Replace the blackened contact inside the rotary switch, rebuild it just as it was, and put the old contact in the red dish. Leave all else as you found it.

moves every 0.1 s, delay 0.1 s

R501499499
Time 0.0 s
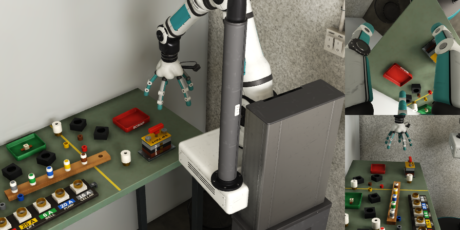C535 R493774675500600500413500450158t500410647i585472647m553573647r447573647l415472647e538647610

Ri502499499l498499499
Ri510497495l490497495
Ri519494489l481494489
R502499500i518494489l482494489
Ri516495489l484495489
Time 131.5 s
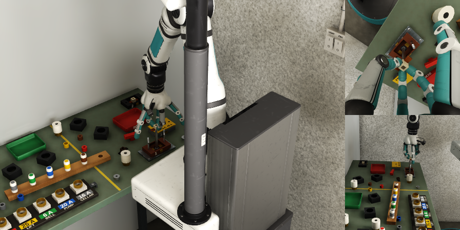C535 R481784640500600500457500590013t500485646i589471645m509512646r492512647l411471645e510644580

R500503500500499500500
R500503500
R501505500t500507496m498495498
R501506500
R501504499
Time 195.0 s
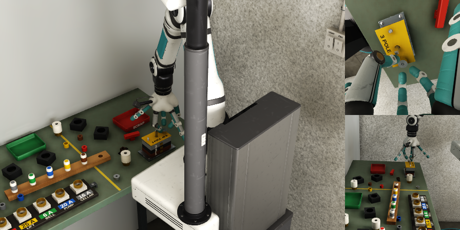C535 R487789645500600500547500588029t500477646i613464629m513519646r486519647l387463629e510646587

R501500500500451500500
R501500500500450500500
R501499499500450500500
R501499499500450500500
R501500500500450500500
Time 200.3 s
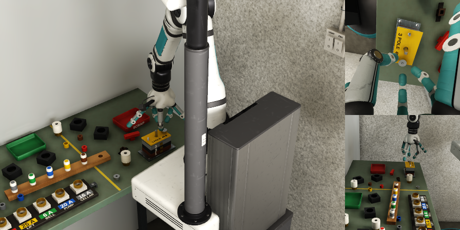C535 R483783640500600500499500600038t500473646i613463629m516521647r484522646l387463629e511643579

R467501463500475500500
R463506460500472500500l498499498
R462511458499471500500
R462514459499471500500
R463518460499471501500l499500499
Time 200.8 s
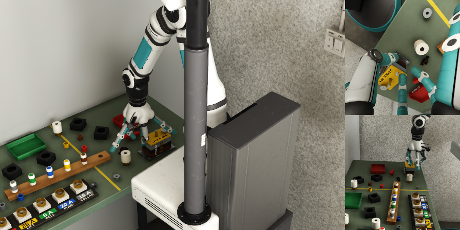C535 R465786620501600500454500589038t500473646i613463629m516521647r484522646l387463629e506643574

R465523461499473501500
R471526467500477501500
R477528475500482501500
R486526484499489501500
R494521493499495501500
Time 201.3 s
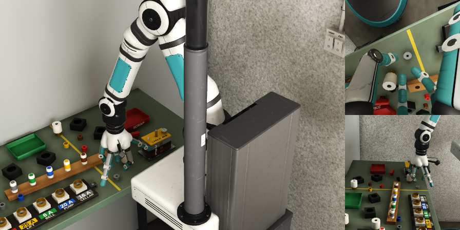C535 R448800603501600501421500561038t500473646i613463629m516521647r484522646l387464629e491647575

R499513498500498501500
hold
hold
hold
hold
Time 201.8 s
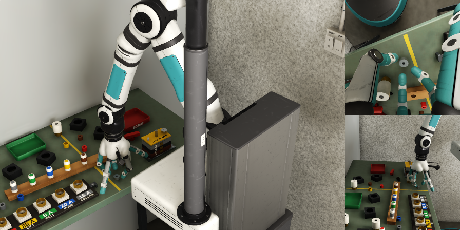C535 R447805601500600501419500559038t500473646i613463629m516521647r484522646l387464629e485650578

R500500500
R499501499
R499504499500499500500
R501507500
R501508500
R501507500
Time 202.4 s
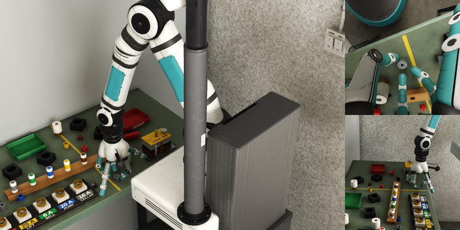C535 R447807601500600500419500558038t500473646i613463629m516521647r484522646l387464629e483652579

R501504500
hold
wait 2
Rt500503500m498497500r502498500
Rt500507500m496495500r504495500
Rt500510500m494492500r506492500
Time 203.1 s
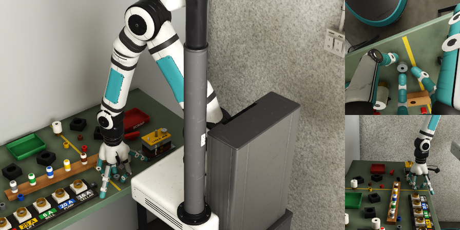C535 R447809601500600501419500558037t500474646i613463629m516521647r484521646l387464629e481653580

Rt500511500m493491500r506491500
Rt500503499m498497499r502497499l501500501
Rt500507496i498501502m495494496r504494496l504501504
Rt500512493i494502505m493491494r506491494l506502505
Rt500512493i493502506m493491494l506502506
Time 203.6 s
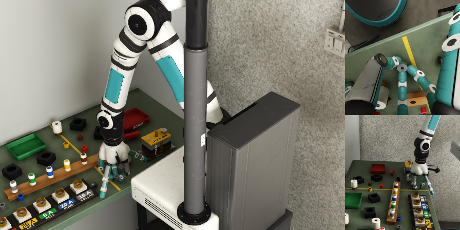C535 R447809601500600500419500558018t500483646i612464630m510513646r490514646l389464631e481653580

R501495501i494502505m494492495l506502505
R501488501t500507496i494502505m497495497r504494497l506502505
R504479502500499500500i494502505l506502505
R506471505500497500500i494502504l506502504
R512466513499492500500l503501502
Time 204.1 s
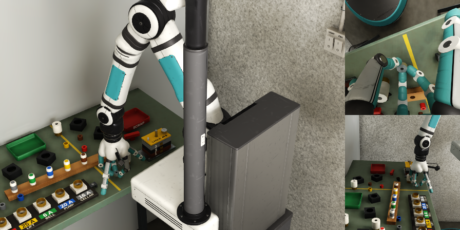C535 R447804602500600501418500558017t500484645i603467637m509513646r490514646l397467638e485650578

R521464523499486500500
R528467532500481500500t500508496i496501502r504493496l503501502
R532473537501477500500t500509495i494502503m495494496r504492495
R534481540501475500500t500510495i494502503m495493496r505491495
R535489541500475499500t500511494i495502503m494492495r505490494
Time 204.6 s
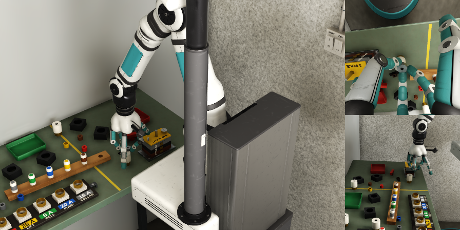C535 R459787615499600500405499532017t500484646i596469642m510513646r490514646l402468641e503643573

R531496536500478499500i495502502
R525502529501482499500i496501502m495493495
R518507520501488499500
R509511510500494500500
R503510503t500509495m497494497r504492496l501500500
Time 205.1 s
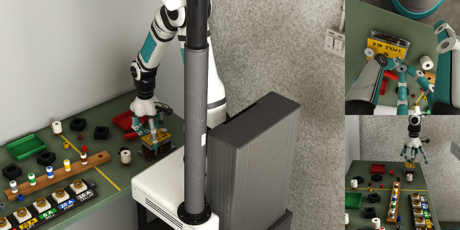C535 R474786633500600500400500494016t500484646i589471645m509512645r490514646l403469642e507644580

Rt500507496m498496498r503494497
R501500500501500499500l501500501
Rl503501501
Rl502501501
R501501499l499500499
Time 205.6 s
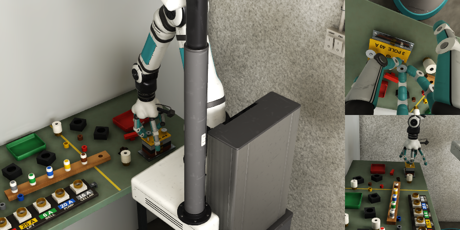C535 R474788634500600500400500493017t500484646i589471645m510513646r490514646l404469643e506644581

R501503499l502501501
R500504499
R500505499
R501506500
R501507500
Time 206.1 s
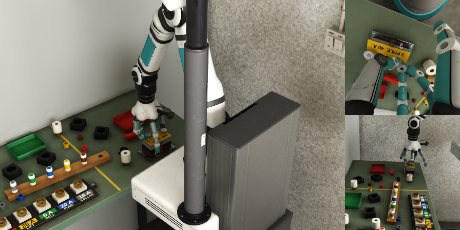C535 R473790634500600500400500493017t500484646i589471645m510513646r490514646l408470644e505645582

R501505499500511501500
R501502499500529501500
R502500500500541500500t500508496m496496497r503492496l501500500
R501500500500545500500t500509496m495495497r503491495
R501500499500545500500t500510495m494494496r504489494l501500500
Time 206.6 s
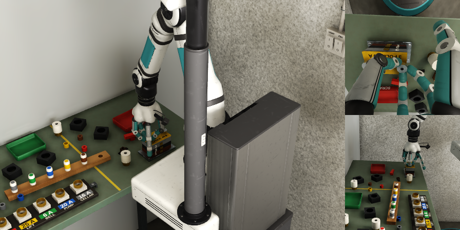C535 R473792634500600500408500539017t500484645i589471645m510513646r490515646l409471645e504646584

R502500499500545500500l501500500
R502500500500546500500
R502500499500546500500m494493495
R502500499500535500500
R502500499499516500500
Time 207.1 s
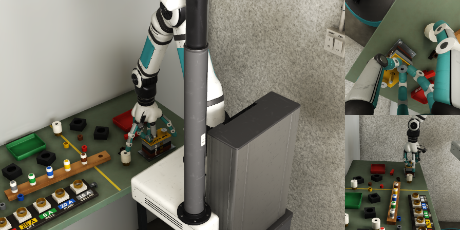C535 R473792634500600501469499595016t500485645i589471645m510512646r490514646l411471645e504646584

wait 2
R502499499t500505497m497497498r502494497
Rt500501500m500499500r500499500
R502499499t500499500m500501500r499500500
R502497499r499500500
R502492500t500499499m500501499r499500499
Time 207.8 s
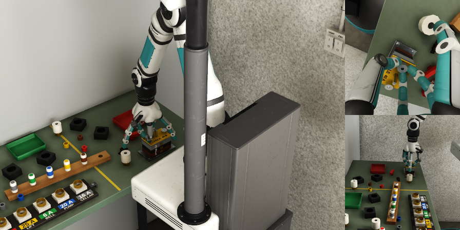C535 R473792634500600500477500597019t500484646i589471645m511513646r490516646l411471645e504646584

R501487501t500499500r499500499
R501490500m500500499
Rt500498501i511497494m501502501r499501501l490497494
Rt500497501i513496492l484495491
Ri513496492m501502501r499501501
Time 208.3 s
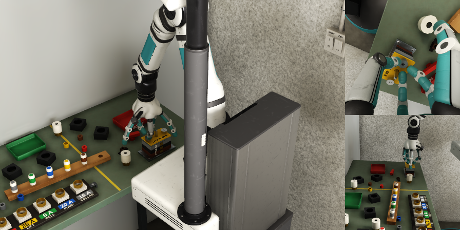C535 R474788634500600500476500597021t500482646i591470644m511515646r489516646l409470644e506645581

R501499500500497501500t500501500i517495488m499500500r500499500l484495488
R501499500500478501500t500505500i513496490m497496500r502496500
R501499500501458500500m497496500
R501499500501449500500t500504500r503496500
R501499500500448500500t500505500m497496500r503496500
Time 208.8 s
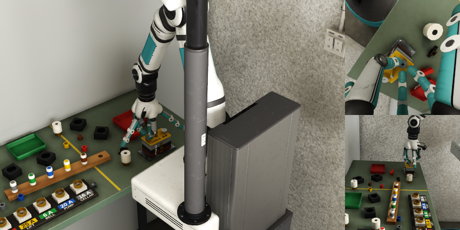C535 R473788634500600500438500578017t500485646i611464631m509513647r490514647l388464629e506644581

R501499500500448500500m497496500r503496500
R501500500500448500500t500501499m499498499r501498499l500500501
R501500499500448500500t500505497i500499500m497496497r503496497l504501504
R501499500500448500500t500500501i503499497m500499500r501499500l500500501
R501499500500448500500t500503499i502499498m498498499r502498499l501500501
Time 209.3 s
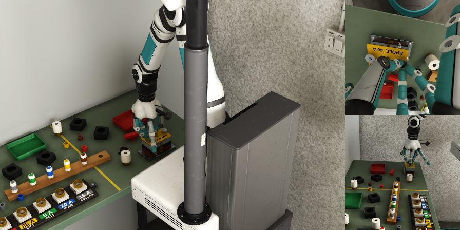C535 R473788634500600500400500499007t500489645i610464632m507509646r492510646l387463629e506645581

R501499500500448500500t500503499i498501501m497497499r503497499l503501502
R501499499500447500500i495502504r503497498l506502505
R501499499501447500500i494502505
R501500500501448500500t500496502i504499497m500502501r500502501l496499496
R501500500500452500500
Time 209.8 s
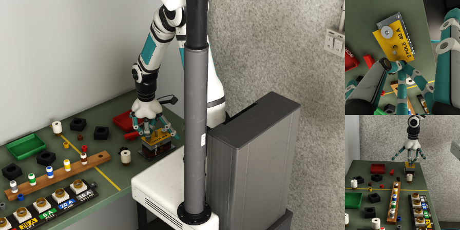C535 R473788634500600500456500410001t500493644i603467638m506507645r493507645l394465635e506644581

R501499500500470500500
R501500500t500499501
R501504499i504499496r501500500
R501508499500504500500i504499496
R501506500500522500500
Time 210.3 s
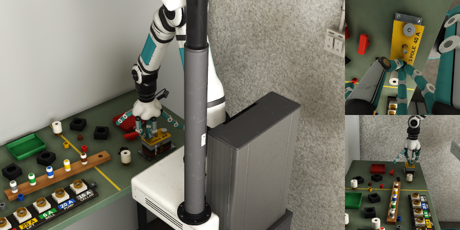C535 R473789634500600500491500400006t500489647i609465633m507508646r492509647l388464629e505645582

R500505501500542500500
R500505501500551500500m500502502
R501505501500552501500
R501505501500552501500
R501505501500553500500
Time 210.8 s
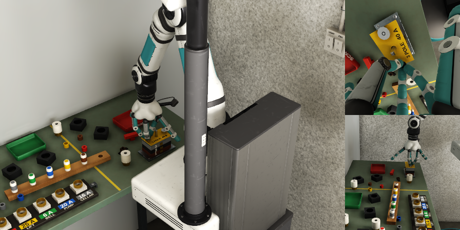C535 R473789633500600500428500431006t500489647i609465633m507508645r492509647l388464629e505645582

R501505501500553499500m500503502
R502505501500553499500
R502505501500553500500m500503503
R502505501500552500500
R503505500500552499500m500504503
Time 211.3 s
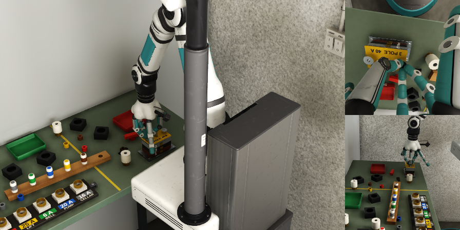C535 R473789634499600500406499533006t500489647i609465633m507508646r492509647l388464629e505645582

R503505500500553499500
R503505500500553500500m500505503
R503505499499552500500
R503505499499552500500m500506503
R503505499499553499500
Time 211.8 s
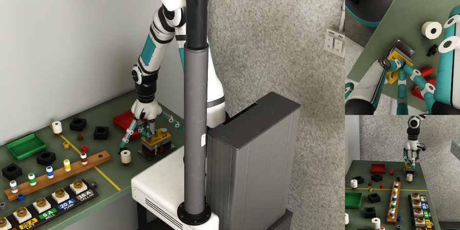C535 R473789634499600501466499594006t500489647i609465633m506507646r492509647l388464629e505645582

R503505498499553499500
R503505498499552500500m501507503
R503505498499552500500
R503505498499553500500m501508504
R502505497499553500500
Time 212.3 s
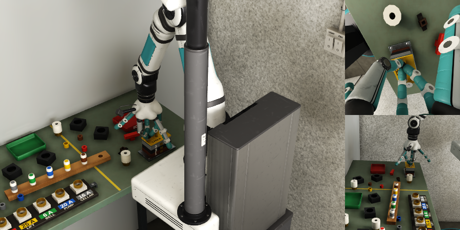C535 R473789634499600501560499580006t500489647i609465633m506507646r492509647l388464629e505645582

R502505497498553500500m501508504
R502505497498553500500
R502505498499552500500
R501505497499551500500m502508504
R501505497499535500500
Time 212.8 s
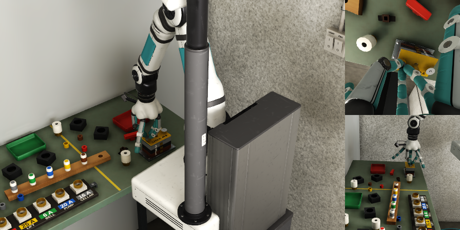C535 R473789634500600501600500493006t500489647i609465633m506508646r492510647l388464629e505645582

R501505498499514500500
hold
Rm502509504
hold
R500502498
R500497498500499501500
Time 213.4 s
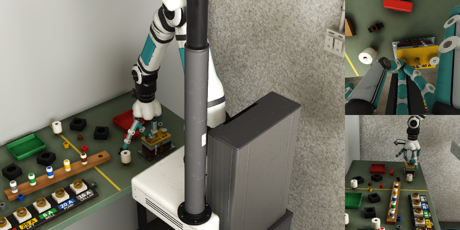C535 R473789634500600500593500463007t500489647i609465633m506508647r492510647l388464629e505645582

R501497498500483501500
R502498499500462500500m500500499
R501499500500451500500m499494497
R501499500500449500500m499493497
R501499500500448500500
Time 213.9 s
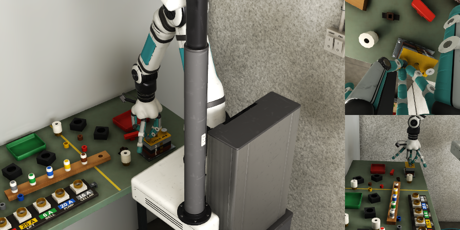C535 R473788634500600500598500520009t500489647i609465633m508513648r493509647l388464629e506645581

R501499499500448500500
R501500500500449500500
R501500500500449500500
R501500500500448500500
R501499500500448500500
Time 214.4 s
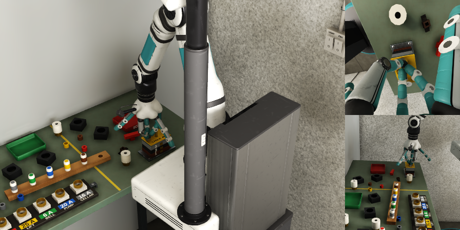C535 R473788634500600500527500596007t500489647i609465633m508510647r493509647l388464629e506645581

R501499500500448500500
R501499500500449500500
R501500499500449500500
R501500499500448500500
R501500500500448500500
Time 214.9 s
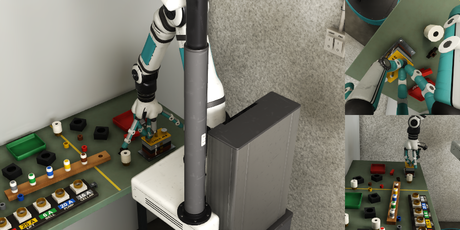C535 R473788634500600500442500581007t500489647i609465633m508510647r493509647l388464629e506644581

R501499500500449500500
R501499500500449500500
R501499500500448500500
R501500500500448500500
R501500500500449500500
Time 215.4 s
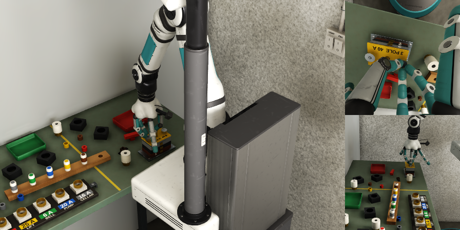C535 R473788634500600500401500486007t500489647i609465633m508510647r493509647l388464629e506645581

R501499500500449500500
R501499499500448500500
R501500499501448500500
R501500500501448500500
R501499500500449500500
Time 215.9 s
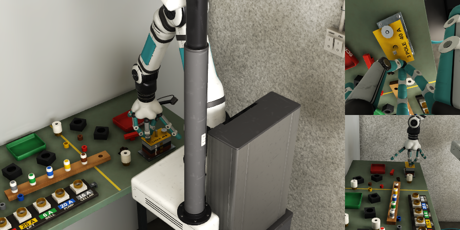C535 R473788634500600500449500414007t500489647i609465633m508510647r493509647l388464629e506645581

R501502500500463500500
R501507499500484500500
R501507499500510500500
R501505500500535500500
R502505500500549500500
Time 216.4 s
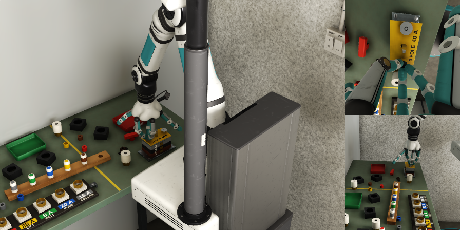C535 R473789634500600500476500403006t500489647i609465633m508509647r494508645l388464629e505645582

R502505500500553500500r499501502
R502505500499553500500m498500499
R503505499499553500500
R503505499499553499500r498502502
R503505499499553499500
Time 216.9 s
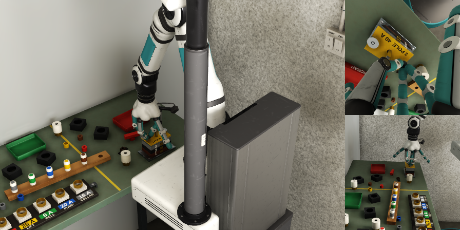C535 R473789634499600501406499466006t500489647i609465633m508509647r495508646l388464629e505645582

R503505498499553500500r497502503
R503505498499553500500
R502505498499553499500
R502505498499553499500
R502505498499553500500r496503503
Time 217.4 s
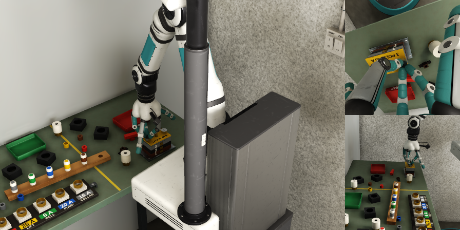C535 R473789634500600501420499560006t500488647i609465633m508509647r495508646l388464629e505645582

R502505497499553500500
R502505497499553500500t500501499r496504503
R502505497499552500500
R502505497499552500500
R501505497499553500500r496504504
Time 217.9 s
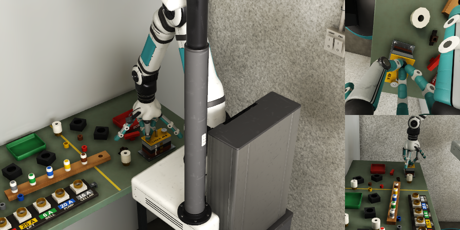C535 R473789634500600501516499599006t500489646i609465633m508510647r494508646l388464629e505645582

R501505498499553501500
R501505498499553501500r496504504
R501505498499553501500
R500505498499553500500r495505503
R500505498499553500500
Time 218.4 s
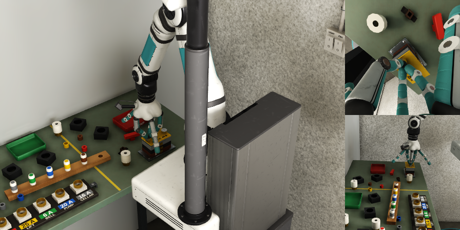C535 R474789634500600501587500549006t500489646i609465633m508510647r494508646l388464629e505645582

R500505499500553501500
R500505499500553501500
R500505499500543501500r495505504
R500505499500522500500r494505504
R500505499500507500500
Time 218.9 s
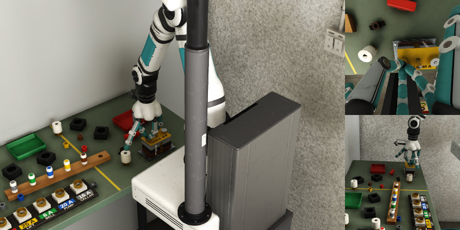C535 R474790634500600500593500464006t500489646i609465633m508510647r494508646l388464629e505645582

Rt500500501
hold
R501503500r493506505
R501498500
R500496500500491500500
R500497499500470500500m499499500r498502502
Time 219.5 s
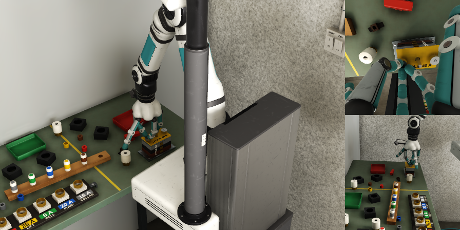C535 R473789634500600500594500465010t500489647i609465633m507510647r490512649l388464629e505645582

R501498500500454501500r504497497
R502499500500449501500r505495496
R501500500500449500500
R501500500500448500500
R501500500500448500500t500500499
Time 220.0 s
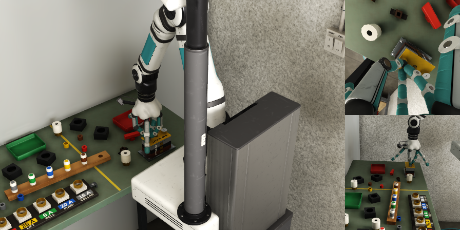C535 R473789634500600500591500541007t500489647i609465633m507509647r492510647l388464629e506645581

R501499499500449500500
R501499499500449500500
R501499500500448500500
R501500500500448500500
R501500500500449500500
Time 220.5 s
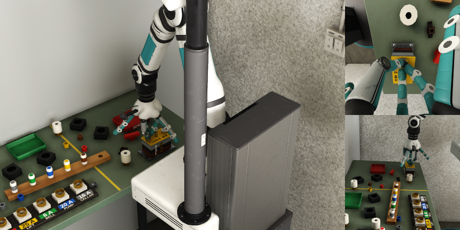C535 R473788634500600500515500599007t500489646i609465633m507509647r492510647l388464629e506645581

R501500500500449500500
R501499500500448500500
R501499500500448500500
R501499500500449500500
R501500500500449500500
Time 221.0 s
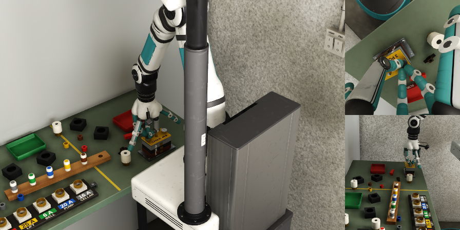C535 R473788634500600500425500567007t500489646i609465633m507509647r492510647l388464629e506645581

R501500499500448500500
R501499499500448500500
R501499500500448500500
R501500500500449500500
R501500500500449500500
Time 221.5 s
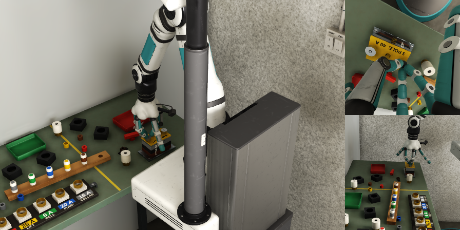C535 R473788634500600500404500474007t500489646i609465633m507509647r492510647l388464629e506645581

R501499500500448500500
R501499500500448500500
R501499499500449500500
R501501499500455500500
R501505500500475501500
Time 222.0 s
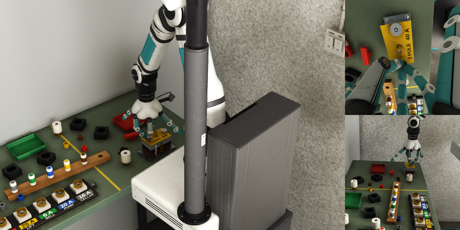C535 R473788634500600500469500405007t500489646i609465633m507509647r492510647l388464629e506645581

R501508500500499501500
R501505500500526500500
R501505500500545500500
R501505500500551500500
R501504500500553500500r501499500
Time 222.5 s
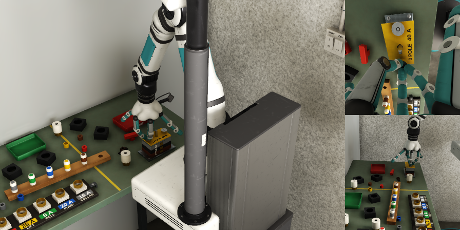C535 R473790634499600500448500415007t500489646i609465633m507508647r493509647l388464629e505645583

R502504500500553500500t500501501m498501500
R502504500500553500500
R502505500499553500500r501499500
R502505499499553500500
R501505499499553499500t500499500r501498499
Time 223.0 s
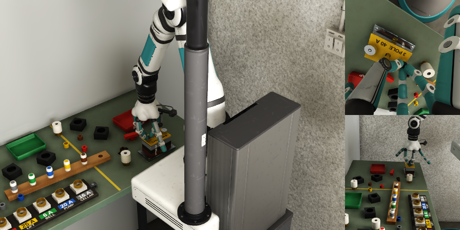C535 R473790634499600500401499487007t500490647i609465633m508509647r493510647l388464629e505645582

R501505499499553499500m497501499
R502505499500553500500
R502505499500552500500m496501500r501498499
R502504499499552500500i504498496
R502504499499553500500r501497499
